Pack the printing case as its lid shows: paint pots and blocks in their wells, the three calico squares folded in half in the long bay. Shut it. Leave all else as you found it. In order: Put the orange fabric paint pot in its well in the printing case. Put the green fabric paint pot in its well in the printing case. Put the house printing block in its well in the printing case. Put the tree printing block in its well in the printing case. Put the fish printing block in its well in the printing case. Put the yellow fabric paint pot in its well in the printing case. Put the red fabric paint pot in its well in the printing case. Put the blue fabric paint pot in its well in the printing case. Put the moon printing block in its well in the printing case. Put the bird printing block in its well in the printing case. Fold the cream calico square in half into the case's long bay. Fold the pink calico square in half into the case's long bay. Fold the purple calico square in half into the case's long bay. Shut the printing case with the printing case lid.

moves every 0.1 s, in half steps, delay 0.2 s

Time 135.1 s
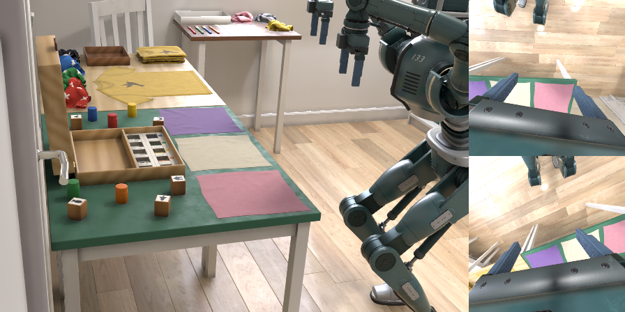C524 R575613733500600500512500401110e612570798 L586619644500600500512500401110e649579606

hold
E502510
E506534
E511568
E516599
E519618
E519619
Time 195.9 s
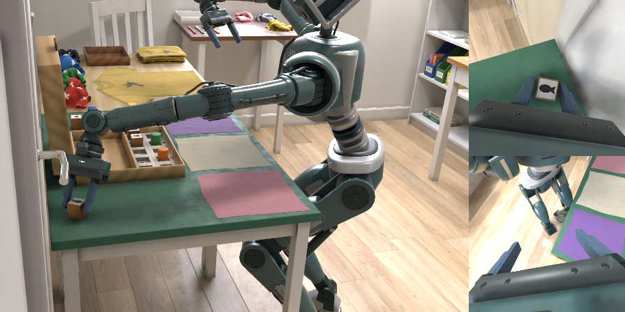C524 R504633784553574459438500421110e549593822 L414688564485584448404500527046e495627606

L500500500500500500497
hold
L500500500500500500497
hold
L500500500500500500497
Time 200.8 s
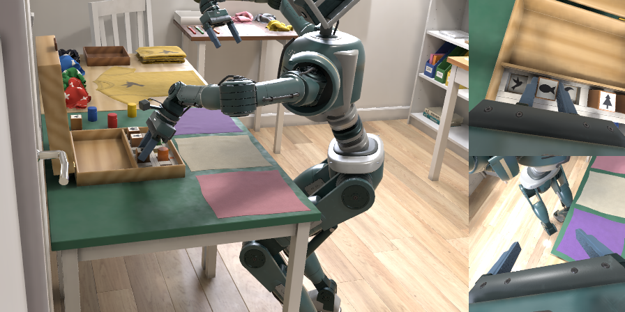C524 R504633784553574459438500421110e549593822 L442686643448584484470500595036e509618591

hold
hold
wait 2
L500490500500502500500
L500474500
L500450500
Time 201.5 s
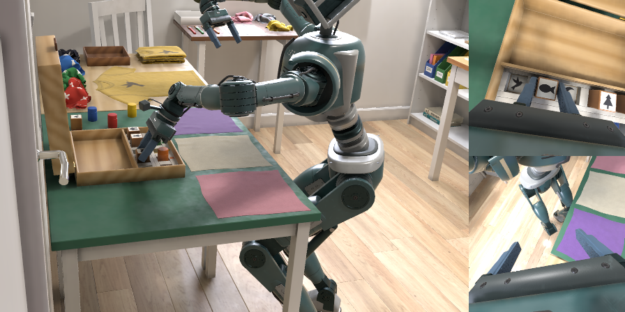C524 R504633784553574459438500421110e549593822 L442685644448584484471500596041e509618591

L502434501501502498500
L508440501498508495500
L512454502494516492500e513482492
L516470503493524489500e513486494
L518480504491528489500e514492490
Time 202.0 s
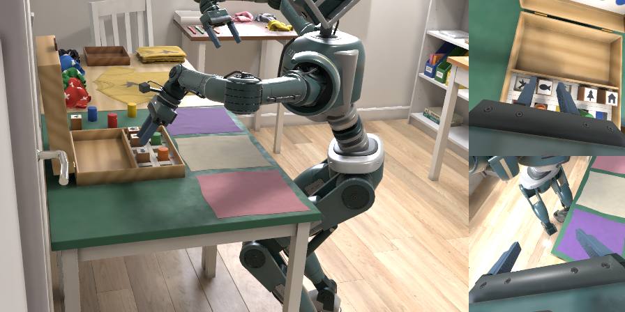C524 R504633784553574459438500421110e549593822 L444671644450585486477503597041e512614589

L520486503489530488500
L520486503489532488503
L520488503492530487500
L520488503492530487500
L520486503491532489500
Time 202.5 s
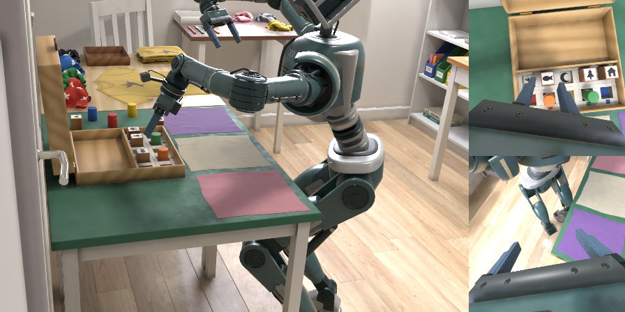C524 R504633784553574459438500421110e549593822 L449666645457590492506512599044e515613587

L522486503491532489500
L522486503491532489500
L520486503491532489500
L520486503493532489500
L520486503493532489500
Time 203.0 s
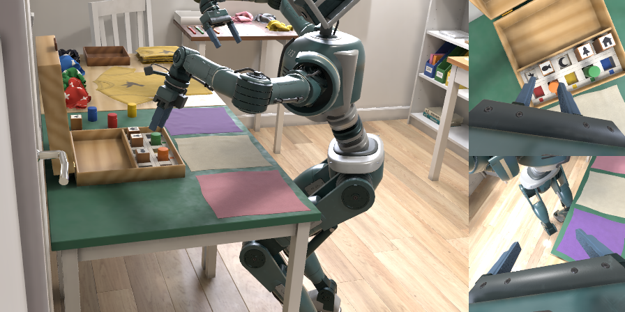C524 R504633784553574459438500421110e549593822 L455663645465594496537518591044e517613586

L521486501493532489500
L520486503493532489503e504490499
L520486503493532489500
L520484503493534489500
L521486501493534489500
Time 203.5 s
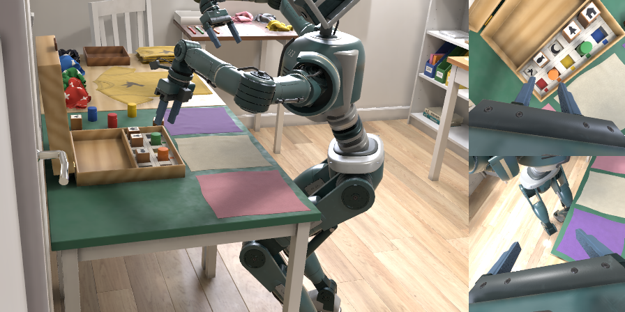C524 R504633784553574459438500421110e549593822 L460659646474597500564518574047e519612585

L523486501495534490500
L523486501495534490500
L520486503495532490500
L520486503495532490500
L521486501495534490503
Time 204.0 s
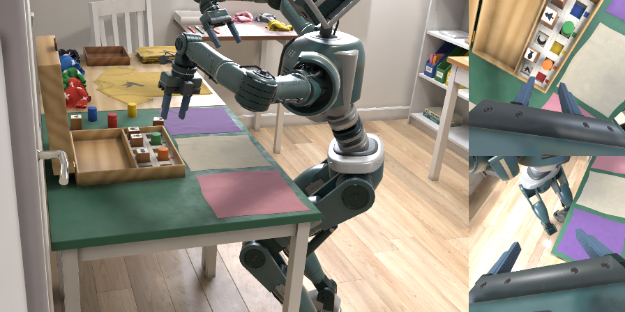C524 R504633783553574459438500421110e549593822 L466655647484599502586514549047e519611585

L523486501495534490500
L523486501495534490500
L521484501497534490500
L521486501497532490500e501488503
L521486501497532490500
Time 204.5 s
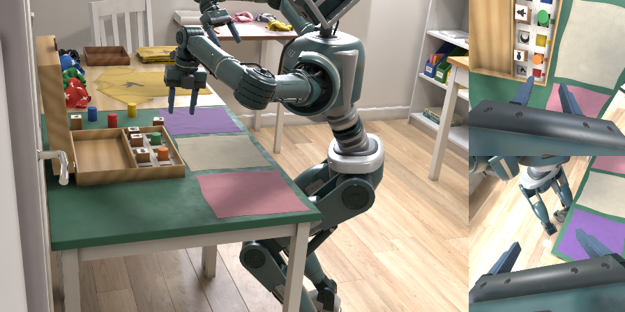C524 R504633784553574459438500421110e549593822 L472651647493600501598507519050e519610586

L518486502497530490500
L513490500498522493500
L508496501499514496500
hold
hold
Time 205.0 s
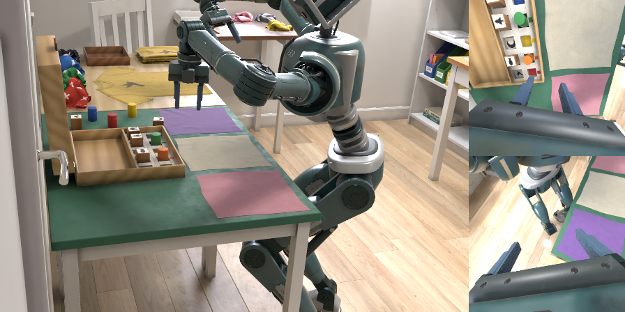C524 R504633784553574459438500421110e549593822 L476648647500600500600500496050e518608587

L500500500
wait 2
B500500505
B500499512
B500498521
B500497529
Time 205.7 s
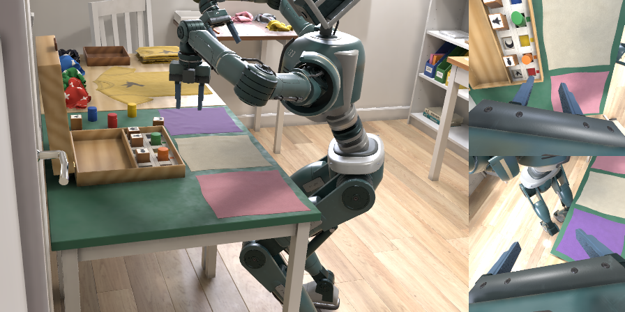C524 R503633782553574460440500420110e547593822 L477648646501600500600499497050e520608586

B500496537
B500496544
B500495552
B500495559
B500494565
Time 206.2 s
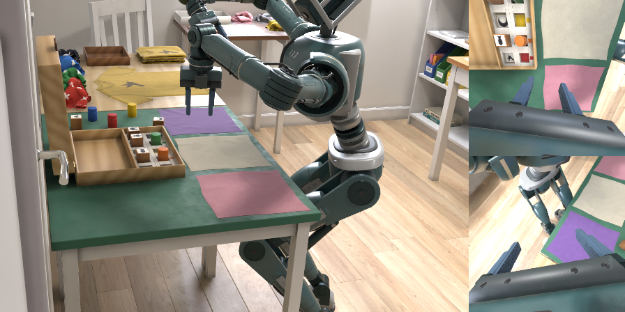C524 R493633772559574468452500412110e530593817 L488648632500600500599500512050e539608580

B499494570
B499493573
B500493578
B500492580
B500492580
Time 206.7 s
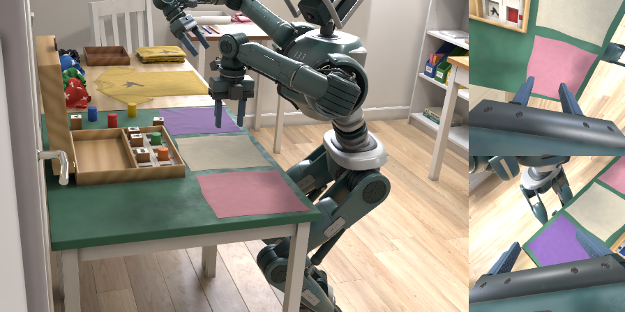C524 R479633748565574485478500403110e503593802 L511648613500600500593500538050e574608576

B500492583
B500493583
B500493580
B500493578
B500493575
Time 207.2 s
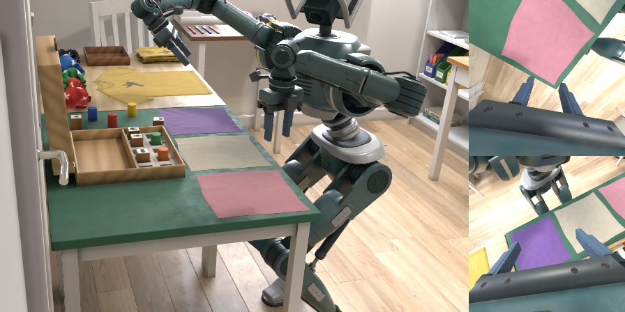C524 R470633718567574506508500400110e477593776 L543648599500600501577500564050e614608583

B500493572
B500493569
B500494562
B500495557
B500495550
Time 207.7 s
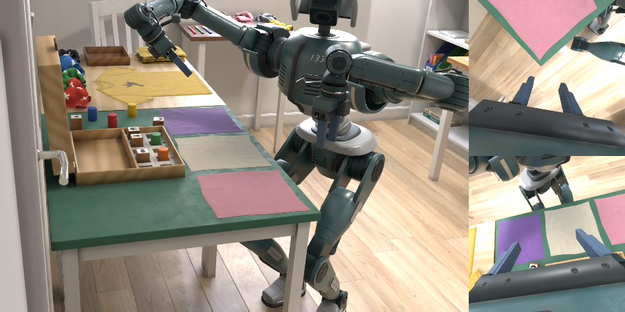C524 R471633691563574523534500406110e462593749 L572648595500600501557500582050e646608599

B500496542
B500497535
B500498527
B500498518
B500499510
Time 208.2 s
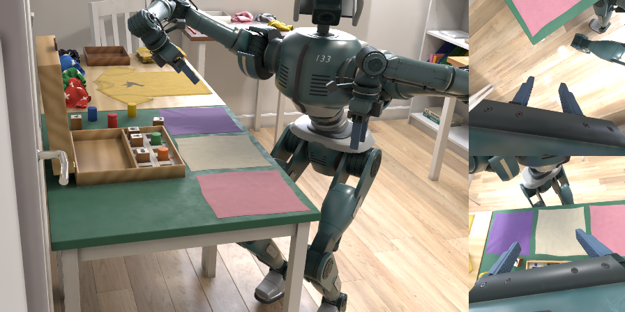C524 R475633676559574532548500412110e457593732 L589648597500600501544500590050e661608611

hold
hold
hold
hold
E493500
E472500
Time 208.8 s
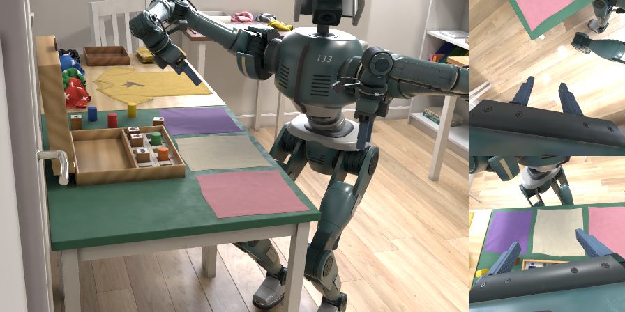C524 R475633674558574533550500413110e456593730 L591648597500600501542500591050e663608613

E442500
E409500
E380500
E362500
E354500
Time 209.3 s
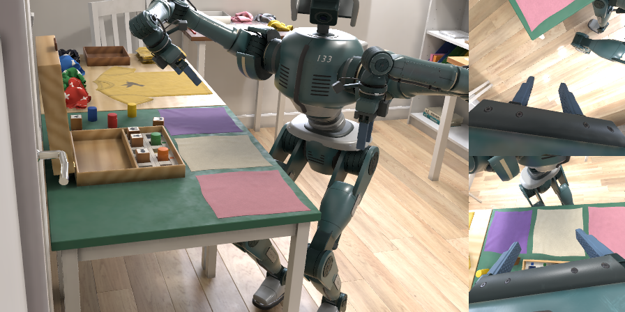C524 R475633674558574533550500413110e456593730 L591648597500600501542500591050e663608613

E360500
E377500
E405500
E440500
hold
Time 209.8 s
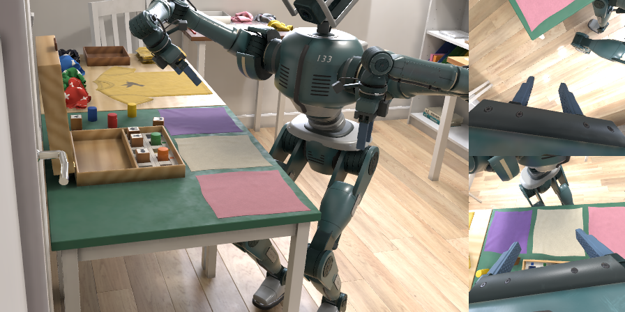C524 R475633674558574533550500413110e456593730 L591648597500600501542500591050e663608613

hold
hold
hold
hold
hold
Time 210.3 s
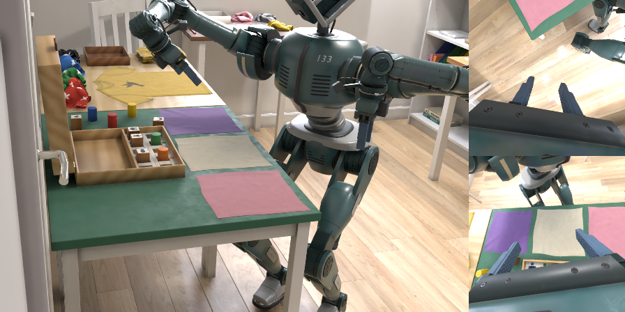C524 R475633674558574533550500413110e456593730 L591648597500600501542500591050e663608613

R497502503501504503500
R495504509503508508497
R490508515506514513500
R484510520508520518497
R480512525509526521500
R479512526509528521497
R479512526509526521500
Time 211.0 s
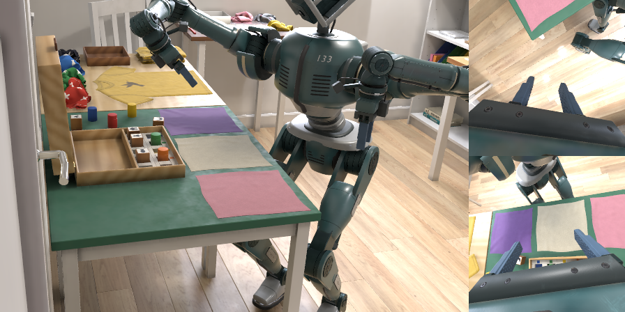C524 R472635678553579530538509408104e456592737 L591648597500600501542499591050e663608613

R479512526509528521500e503494537
R479512526507528520500
R479512526507528520495
R479514526506528519500e494522538
R479514526506530519500e491530540
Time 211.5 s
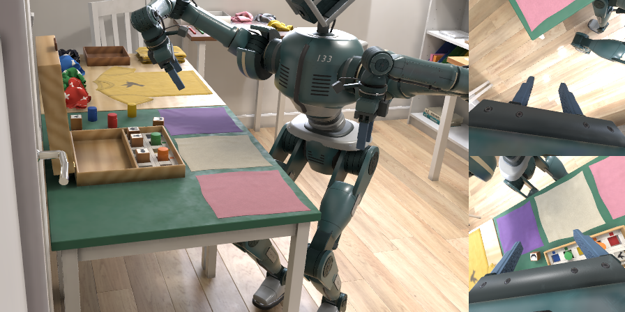C524 R467639685544586523510521403097e456592747 L591648597500600501542500591050e663608613

R477512526506530519500
R479510526506530519495
R479512526504530517500e499522536
R479512526504530517497e497532535
R479512526504530519500
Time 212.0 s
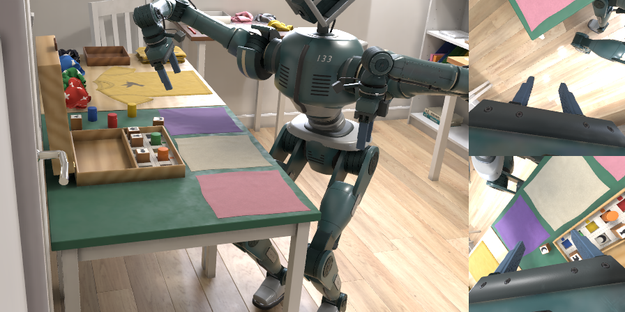C524 R461642692534593517478525406091e455598758 L591648597500600501542499591050e663608613

R479512526502532518500
R479512526503532516500
R477512526503532516495e501534532
R477510526501532515500
R479512526499532515497
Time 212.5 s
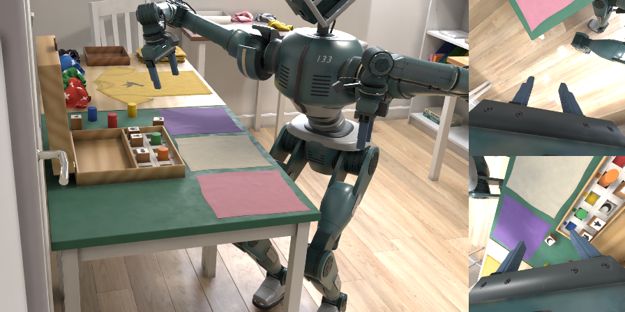C524 R455645699523597511448522418084e456607767 L591648597500600501542500591050e663608613

R479512526501532515500
R479510526501532515500
R479510526499532515500
R477510526497532514495
R477512526497532514500
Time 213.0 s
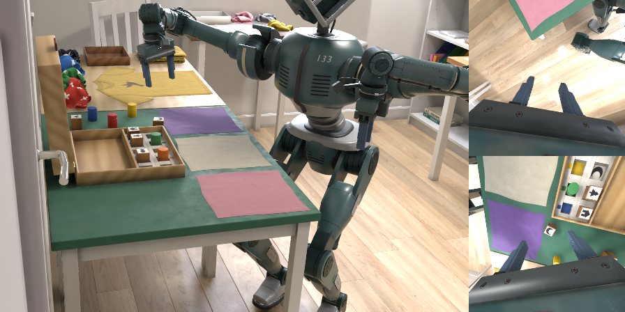C524 R450648706511599505423512438080e457616775 L591648597500600501542499591050e663608613

R479512526497532514497
R479510526495532513500
R479510528495532513500
R479512528495534513500
R480512525493534512497
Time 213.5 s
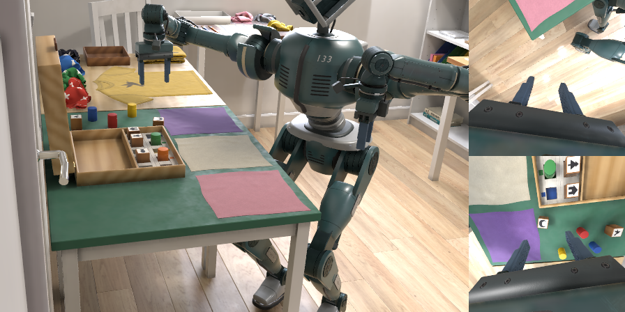C524 R444651714499600499407499464072e460627782 L591648597500600501542499591050e663608613

R481516523494532511500e517530523
R483518523493532508500e518524520
R483518523493534508500
R483518521493534508500
R483520521493534508500e520522520
